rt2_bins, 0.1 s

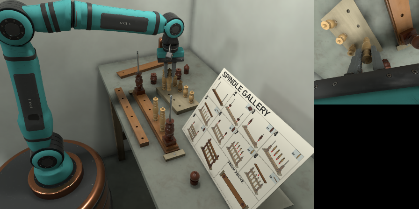R 650 80 136, 0 0 -100, -100 7 0, 21. Camera 413 -864 718, 15 78 -61, 98 -19 0

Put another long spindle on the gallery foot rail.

0 118 118 133 128 128 122 254
